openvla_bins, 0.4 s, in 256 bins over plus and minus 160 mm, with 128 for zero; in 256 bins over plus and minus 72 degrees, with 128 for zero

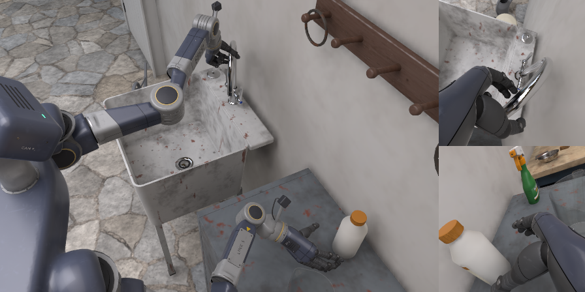R 306 276 1069, 83 6 55, 37 68 -63, 96, tips 15 -12 123, 21 106 124, 4 106 125, -13 107 122, -28 104 102. L 42 -322 1366, 74 29 61, 64 0 -77, 43, tips 15 -17 124, 24 -75 125, 6 -76 125, -10 -40 66, -21 -39 60. Camera 2002, -3 -67 -75

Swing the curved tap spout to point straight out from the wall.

128 128 128 128 128 128 255 128 128 128 128 128 128 128 128 128 128 128 128 128 128 128 128 128 128 128 128 128 79 128 124 128 128 133 128 128 133 128 128 128 128 128 128 128
